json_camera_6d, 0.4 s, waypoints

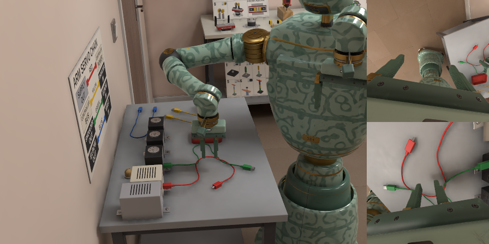R 89 108 1406, 6 88 46, -99 2 10, 30. L 398 -34 1041, 6 88 47, -84 -21 51, 110. Base. Camera 829, -6 -88 -47
{"right": {"position": [0.089, 0.108, 1.406], "rotation": [-0.078, 0.467, -0.881, -0.995, 0.021, 0.099], "gripper": 0.030}, "left": {"position": [0.398, -0.034, 1.041], "rotation": [-0.542, 0.423, -0.726, -0.838, -0.207, 0.505], "gripper": 0.110}, "base": [0.000, 0.000, 0.000]}

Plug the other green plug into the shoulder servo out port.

{"right": {"position": [0.136, 0.107, 1.404], "rotation": [0.487, 0.379, -0.787, -0.871, 0.283, -0.402], "gripper": 0.030}, "left": {"position": [0.398, -0.034, 1.041], "rotation": [-0.542, 0.423, -0.726, -0.838, -0.208, 0.505], "gripper": 0.110}, "base": [0.000, 0.000, 0.000]}
